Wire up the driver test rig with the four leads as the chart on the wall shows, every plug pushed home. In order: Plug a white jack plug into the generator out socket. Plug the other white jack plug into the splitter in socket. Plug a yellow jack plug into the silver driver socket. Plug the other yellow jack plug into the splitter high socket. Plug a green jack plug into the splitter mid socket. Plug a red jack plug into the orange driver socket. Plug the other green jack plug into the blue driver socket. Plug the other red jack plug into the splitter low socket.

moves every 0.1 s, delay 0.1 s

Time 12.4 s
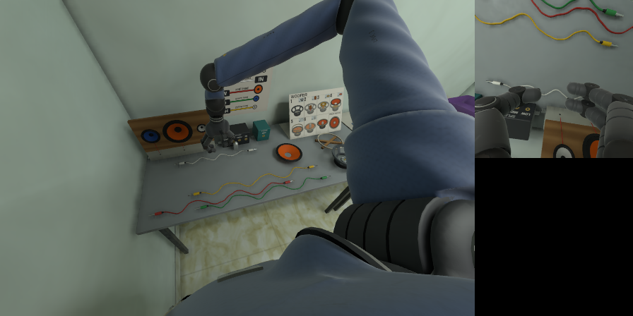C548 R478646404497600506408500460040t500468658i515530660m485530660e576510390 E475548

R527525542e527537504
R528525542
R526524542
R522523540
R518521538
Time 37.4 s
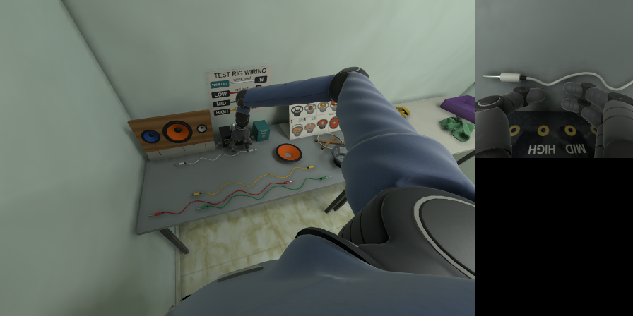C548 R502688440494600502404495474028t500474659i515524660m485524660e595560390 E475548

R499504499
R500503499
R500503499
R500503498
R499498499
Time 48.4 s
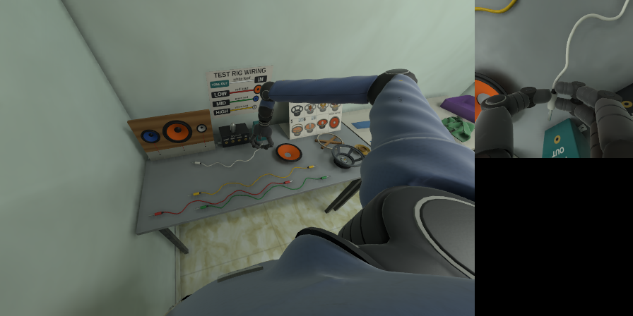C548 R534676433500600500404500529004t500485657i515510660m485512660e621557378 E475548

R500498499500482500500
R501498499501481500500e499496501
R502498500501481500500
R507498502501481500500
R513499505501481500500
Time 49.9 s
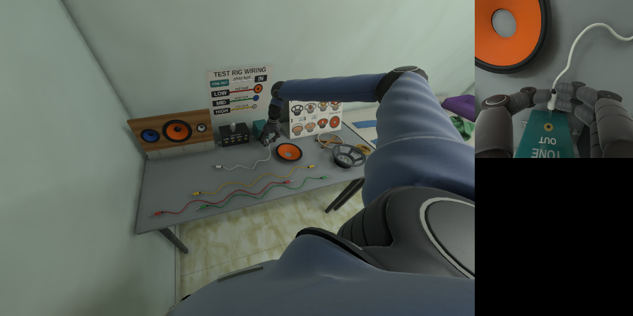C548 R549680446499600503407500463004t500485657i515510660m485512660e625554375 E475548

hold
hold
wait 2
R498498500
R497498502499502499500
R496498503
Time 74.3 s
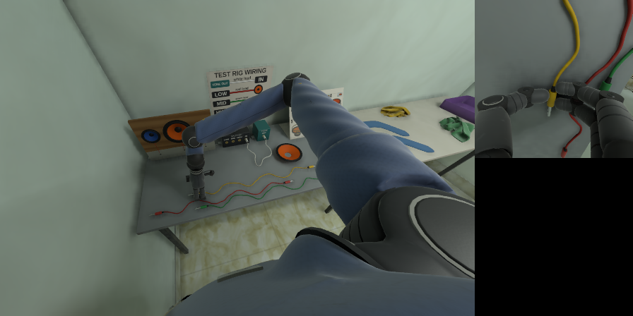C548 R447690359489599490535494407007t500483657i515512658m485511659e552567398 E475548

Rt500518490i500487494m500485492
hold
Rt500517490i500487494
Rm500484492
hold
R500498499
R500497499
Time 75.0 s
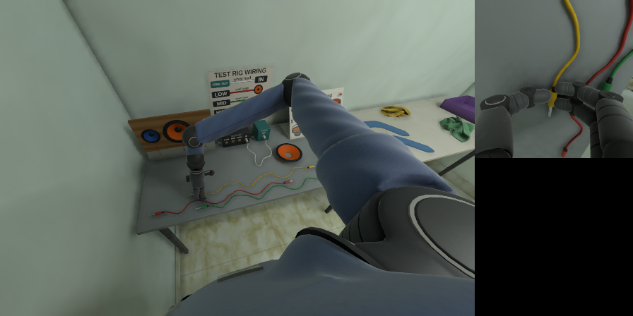C548 R447690359489599490535494407005t500484657i515511658m485511659e553567398 E475548

R498493500t500517490m500485492
R495486502500502500500t500514492i500490495m500487493
R489478506500505499500t500513493i500490496m500488494
R481474512501509498500
R472473519502512498500t500515492i500489495m500487493
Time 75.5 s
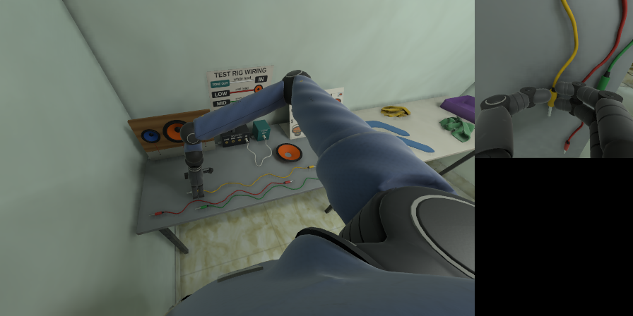C548 R444683361489599490530494405005t500484658i515511659m485511660e550562398 E475548

R465472524502515497500
R462471527502517496500e463482499
R460471527502517496500t500515491m500486493e459477498
R460471527502517497500
R461472526502517496500t500517490i500487493m500484492e454456493
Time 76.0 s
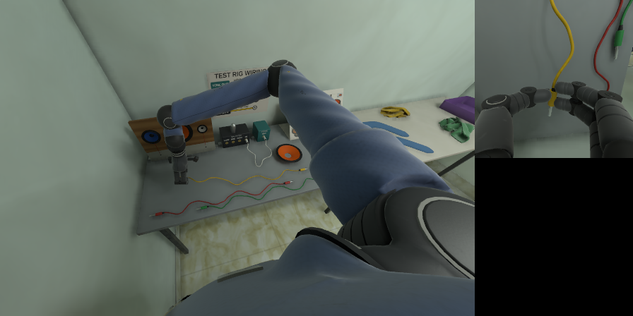C548 R425669375493600496502496400004t500484659i515511660m485511661e531552398 E475548

R461469527502517497500t500514492i500489495m500486493e450446489
R460470528502517496500t500515491i500488494m500486492e455461488
R466474526501518497500e460472487
R473476526501518498500t500516490m500485492e470478489
R489483524501517499500e487491495
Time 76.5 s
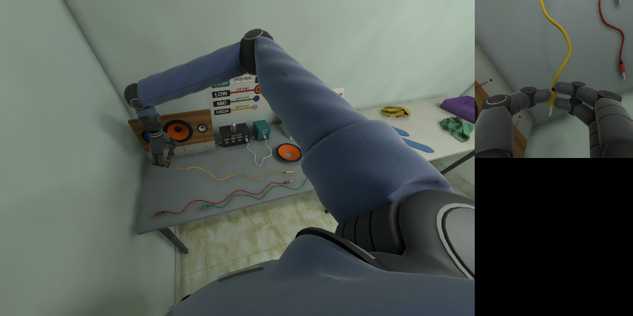C548 R406655391498600499469498405004t500484659i515510660m485511661e509531392 E475548

R507495521501518500500m500486492e508505503
R525507518502518502500t500515491i500489494e527511509
R539516517503519503500t500516490i500488493e540514512
R546521515503519503500
R546522515502519502500t500517490i500487493m500485491
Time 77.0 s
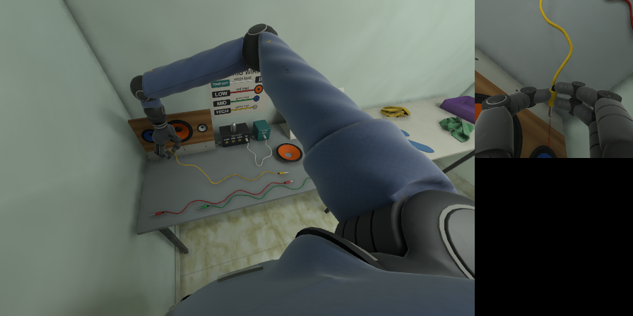C548 R416657402496600502439500421004t500484659i515510660m485511661e524535396 E475548

R547523515502519502500t500519488i500486492m500483490
R546523515503518502500t500520487i500484491m500482489
R546522515503518502500e544516504
R545522515503519501500e539514502
R540520516503517501500t500519488i500486492m500483490
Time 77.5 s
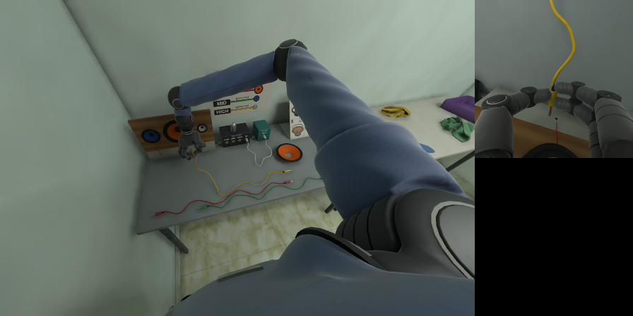C548 R443671411495599510414500450004t500484659i515510660m485511661e548544399 E475548

R532519516502513501500t500520487i500485491m500481489
R520516516502509500500
R509514515501505500500t500518489i500487493m500484491
R501509511501502500500t500516490i500488493m500485491
R500505507t500515491i500489494m500486492
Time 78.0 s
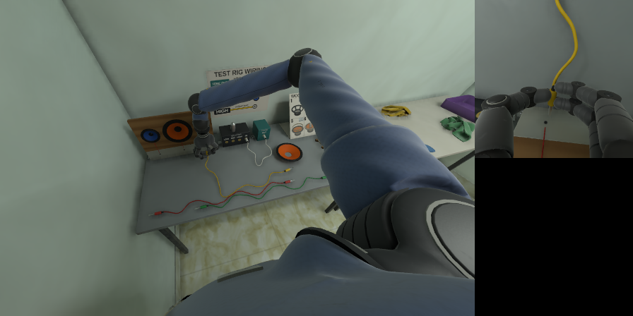C548 R453679419495599512407500463004t500484659i515510660m485511661e555550398 E475548

R499502503
hold
hold
hold
R499498500500501500500
R498497502e498508500
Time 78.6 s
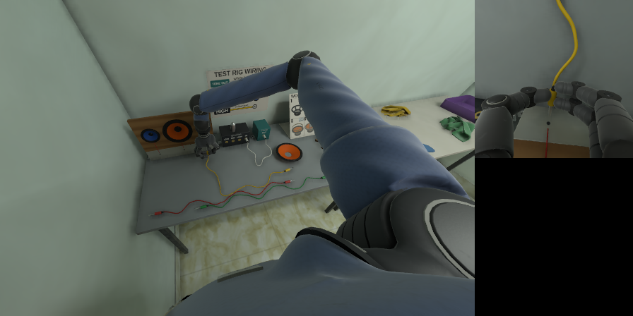C548 R453680421495599513407501463004t500484659i515510660m485511661e555550399 E475548

R498497503499501499500
R498498503
R497498503500501500500
R497497503500501500500
R497496504499501499500
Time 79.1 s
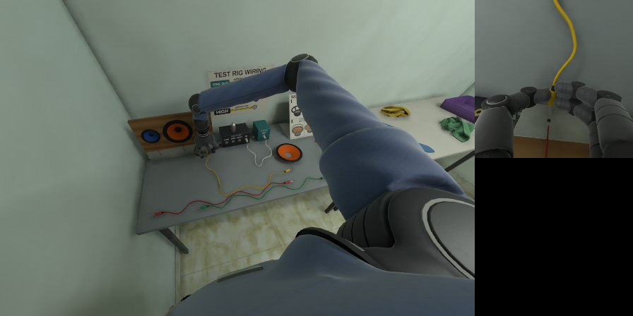C548 R452680424496599512406501465004t500484659i515510660m485511661e554553399 E475548

R497497504499501499500
R498498504
R499498503
R499498503
R499498504
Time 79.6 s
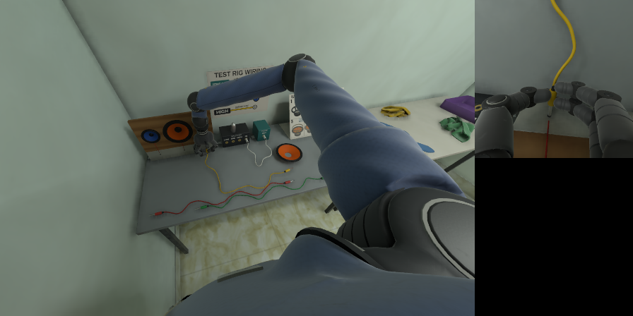C548 R451680426497599511406501466004t500484659i515510660m485511661e552552399 E475548

R498498504
R498498504
R498498503
R498498503
R499498503
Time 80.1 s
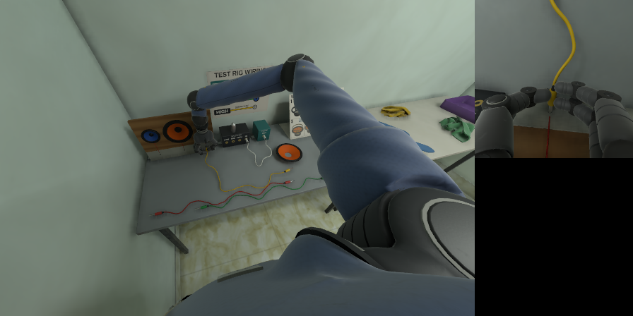C548 R450680428497599511406501466004t500484659i515510660m485511661e551553399 E475548

Rt500517489i500487493m500484491
Rt500519488i500486492m500483490
Rt500521486i500484490m500481488
hold
R498498502
R498498504
R498498505
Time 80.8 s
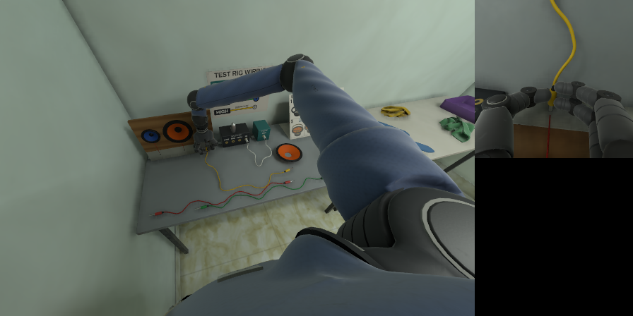C548 R450680430497599511406501466004t500484659i515510660m485511662e550553399 E475548

R498498505
R498497506
R497497507
R497497509
R497497510
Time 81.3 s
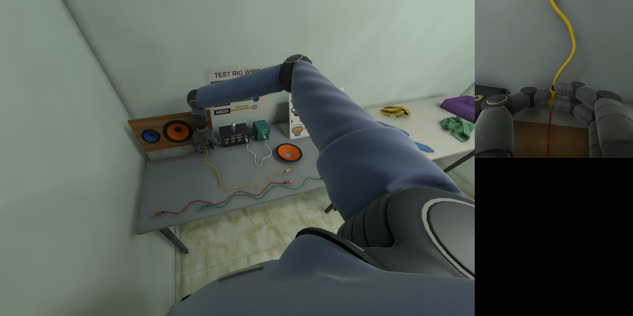C548 R449680433497599511406501466004t500484659i515510660m485511662e549553399 E475548

R497497509
R497497507
R497497507
hold
R498497506
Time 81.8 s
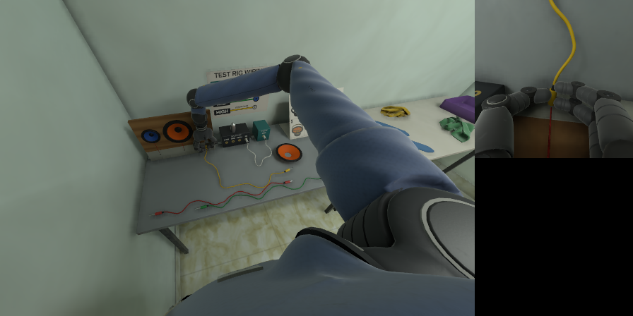C548 R449680434498599511406501466004t500484660i515510660m485511662e548553399 E475548

R499497503
R499497501
hold
hold
R499497500t500518488i500487493m500484490
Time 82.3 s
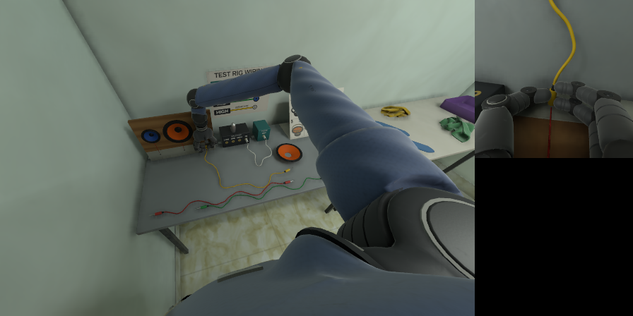C548 R449680433497599511406501466003t500484660i515510660m485511662e548553399 E475548

R500498499t500507493i500498496m500496494
Rt500495499i500510500m500509498
R500497499t500489501i500514501m500514499
R499494498t500488502i500515501m500514500
R500491496t500492501i500508501m500512501
R504488492t500498499m500508500e505492501
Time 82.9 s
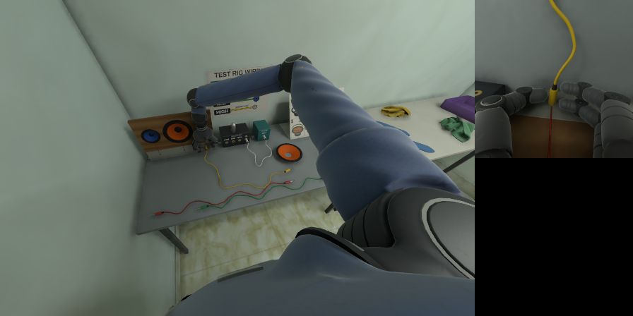C548 R449678433497599511406501466029t500473660i515525660m485525660e549552399 E475548

R510484487m500501500
R519482482500501500500m500497500
R528483478500502500500
R537488477499504500500
R543492478499507500500
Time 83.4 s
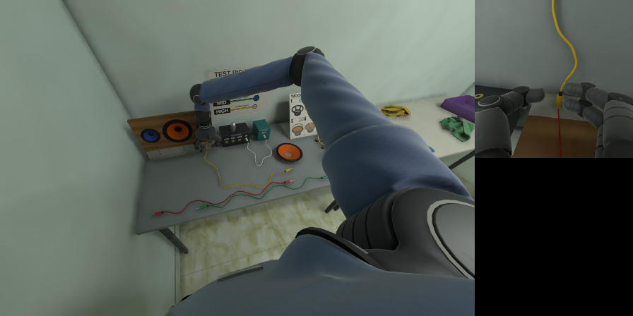C548 R461670424497599512405501469029t500474659i515525660m485525660e564547398 E475548

R548496481498511500500
R550499484498514500500e543499492
R551501486498516499500
R551501486498517499500
R552502486498517500500
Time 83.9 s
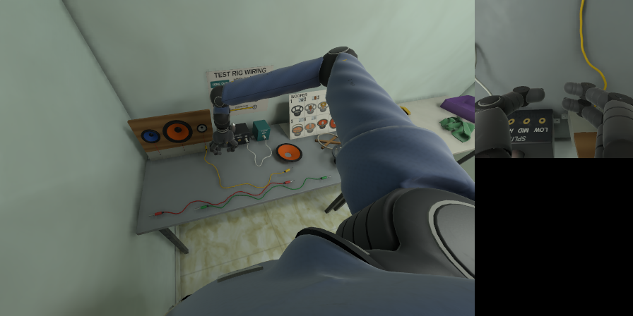C548 R485671416499599510400500491029t500474659i515525660m485525660e588548393 E475548

R552500487499516500500
R552500487499516500500e546502482
R551501487498517500500e547502480
R551501487498517500500e546503478
R552501487499517500500e545503476
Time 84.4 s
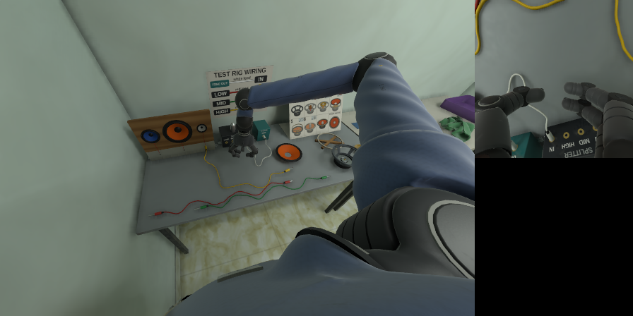C548 R513671410501600508402499522029t500474659i515525660m485525660e613549383 E475548

R552501487499516500500
R552501487499516500500
R552501486499517500500
R551500487499517501500
R551501487499516501500
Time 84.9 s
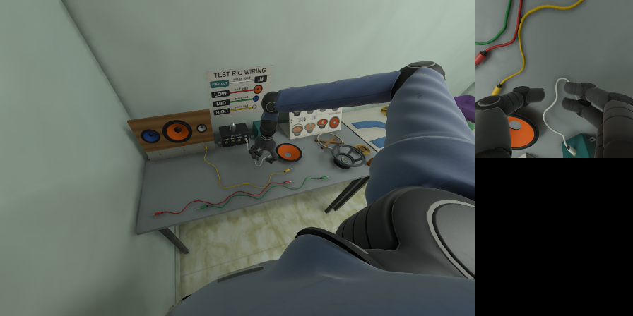C548 R543673402502600506416498553029t500474659i515525660m485525660e638551366 E475548

R550503487499516501500e539502464
R545508488499516500500
R540512490499515500500
R532516492500512500500
R524517493500510500500
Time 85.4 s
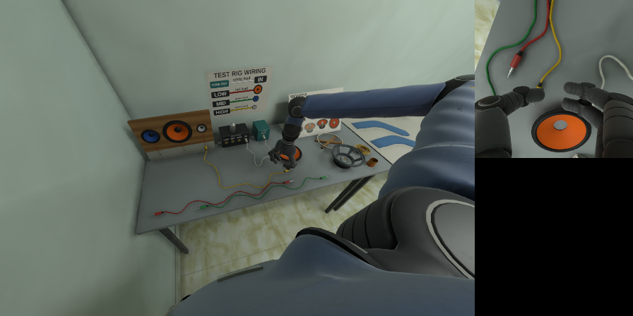C548 R565677398502600504432498573029t500474659i515525660m485525660e654553350 E475548

R515513495500507500500
R509508497500504500500
hold
hold
hold
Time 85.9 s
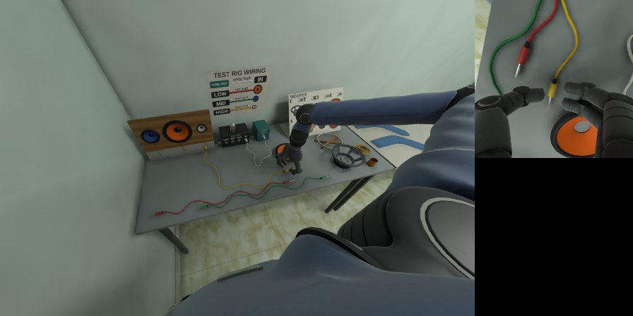C548 R571683396502600504439498579029t500474659i515525660m485525660e656554347 E475548

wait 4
R498502498500502500500
R498505498500504501500
R498508497500505501500
R499510497500504500500
R498511497501503500500
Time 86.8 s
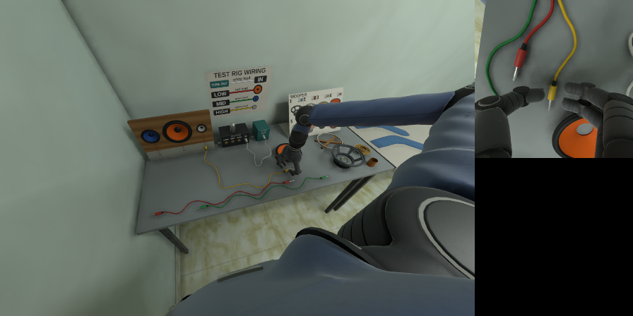C548 R570687396502600503444498583029t500474659i515525660m485525660e656555348 E475548

R499509498
R500506499
R499504499
hold
hold
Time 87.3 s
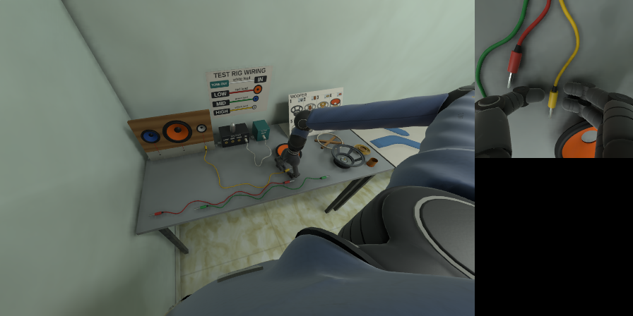C548 R570690396502600504445498583029t500474658i515525660m485525660e655557349 E475548

Rt500503501i500496500m500496500
Ri500495500m500495500
R500501499500500500500m500495500
Rt500503501i500496501m500495500
Ri500496501m500495500
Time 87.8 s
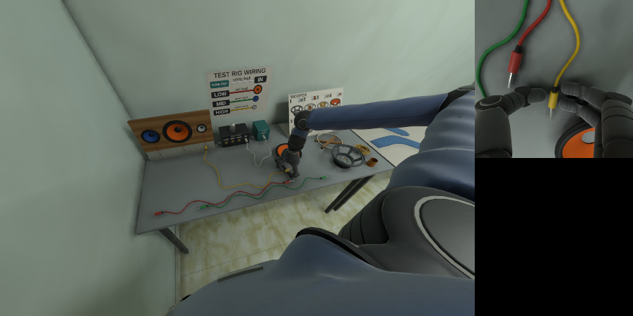C548 R570690396502600504445498583021t500477658i515520660m485519660e655557349 E475548

R499501499t500503501i500496501m500495500
Rt500503501i500495501m500495500
Rt500504501i500495500m500495500
Rt500504501i500495500m500495500
Rt500504500i500495500m500495500
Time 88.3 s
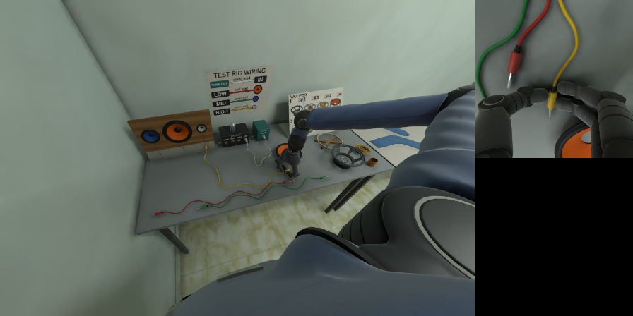C548 R570690396502600504445498583009t500481658i515513660m485513660e655556349 E475548

Rt500498501i500495501m500500499
Rt500503499i500498499m500496498
R500501499t500511495i500492496m500490495
Rt500518490i500488492m500485492
Rt500519489i500486492m500484491
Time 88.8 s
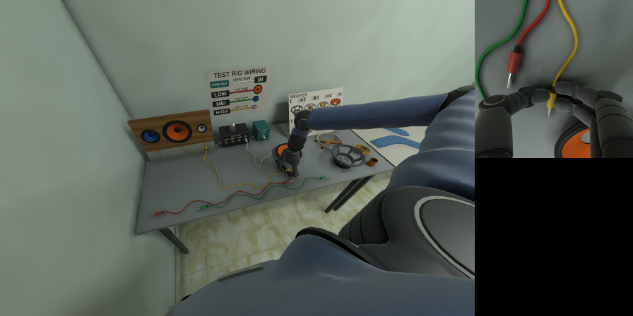C548 R570690396502600504445498583005t500483657i515510659m485511660e655557349 E475548

Ri500485492m500484491
hold
hold
R500496499t500518490m500483491
R500493499
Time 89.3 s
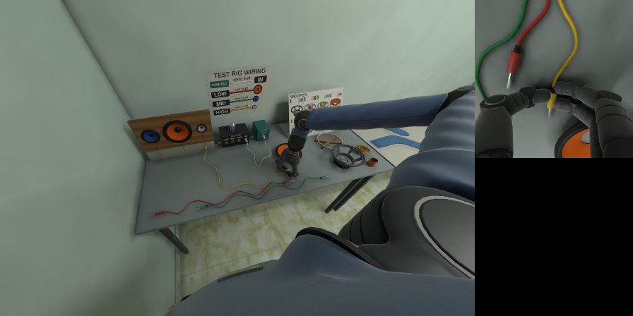C548 R570690396502600504445498583004t500484658i515510659m485511660e655556349 E475548

R498487500500498500500
R496479502500495500500
R492472507499492500500t500519489i500484491m500482490
R489467512498488500500
R486466517498484500500
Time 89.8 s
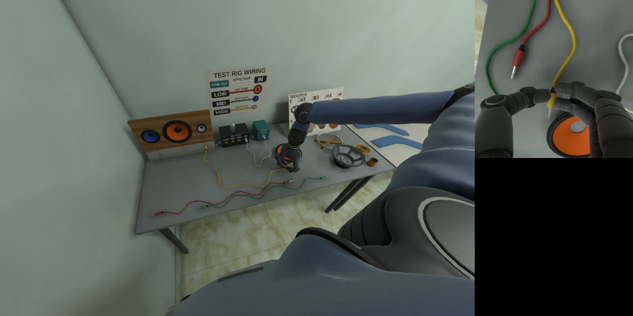C548 R567679399501600503435498576004t500484658i515510660m485511661e655554349 E475548

R484468520498482500500
R483473523498481500500t500517489i500486492m500483490e485491517
R483479525499481500500t500515491i500488493m500485492e483492519
R483485526499480500500t500513493i500490495m500487493e481493520
R484490526500480499500t500511494i500492495m500489494
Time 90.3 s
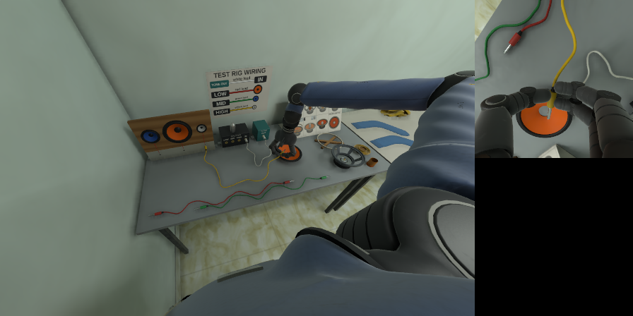C548 R558666413499600500411500546004t500484659i515510660m485511661e647550358 E475548

R484492527501481499500t500508496i500493497m500491495
R483492527501481500500t500506497i500495497m500493496
R484492527501480500500t500504498i500497498m500494497
R483492527501480500500i500497498
R481493525500481499500e473490521
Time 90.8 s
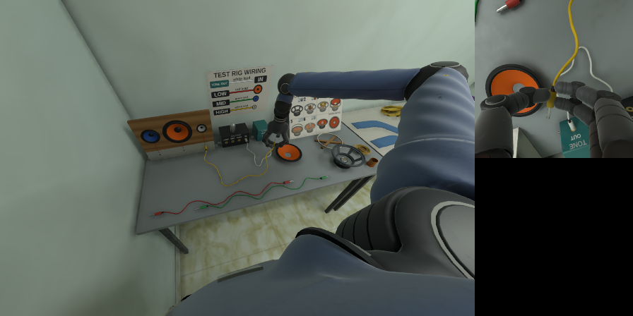C548 R550663427500600500401500515005t500483659i515510660m485511661e636548368 E475548

R478495522500482498500i500496498e466483524
R470500516501483495500t500506497e460485527
R463506508502485493500e453488529
R457510500502487491500t500507496i500495497m500493496e444484531
R455514495502488490500e437490531
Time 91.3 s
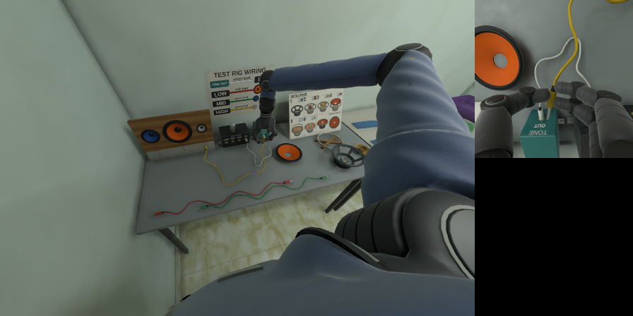C548 R534666434509600501402509485005t500483659i515510660m485511661e613539382 E475548

R453515493503488489500e434500529
R451517492503489488500e429505527
R454518494503490489500t500505498i500497499m500494497e432507522
R461518498503492492500e442510516
R474516503503494495500
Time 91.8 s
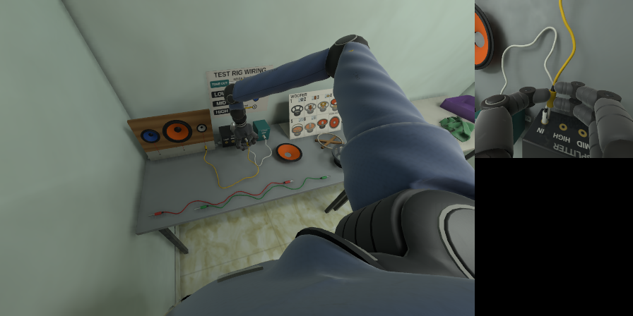C548 R510676433527596509410529466005t500483659i515510660m485510661e579540395 E475548

R485513507502497497500
R494511506t500506497i500496498m500494497
R496505505
R498501502t500507496i500495497m500493497
hold
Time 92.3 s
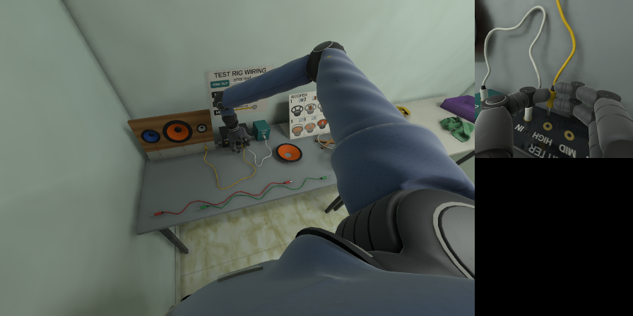C548 R507681436529595511411531465004t500483659i515510660m485510661e570544397 E475548

hold
Rt500509495i500494497m500492496
R500499499
R501499499500499500500
Rt500510494i500493496m500491495
hold
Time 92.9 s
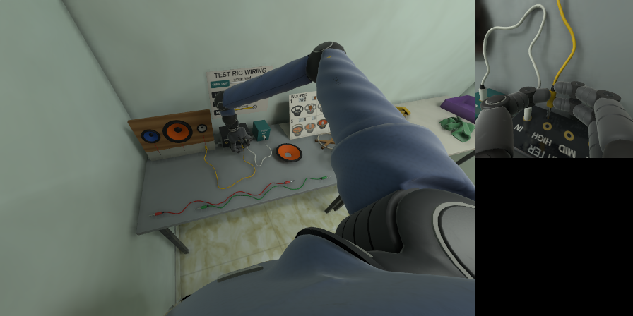C548 R508681436529595511412531464004t500483659i515509660m485510661e571544397 E475548

hold
R499498499t500512493i500492495m500489494
R498498501500501500500
R497497502499501500500
R497497503t500513493i500490495m500488494
R497497504499501499500
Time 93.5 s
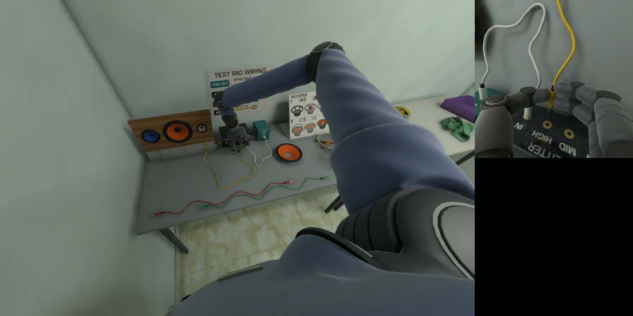C548 R507681437529595510411530465004t500483659i515509660m485510661e570544397 E475548

R497497503499501499500t500514492i500490494m500487493
R497497503t500515491i500489493
R497498504
R498498504t500516490i500488493m500486492
R498498503
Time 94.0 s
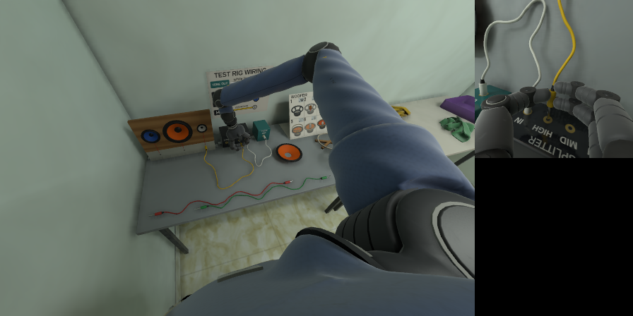C548 R506680440530595508411531465004t500483660i515509661m485510661e567544397 E475548

R498498504
R498498504t500517489i500487492m500485491
R498498504500500500500
R498498504
R498498503t500518488i500486491m500484490
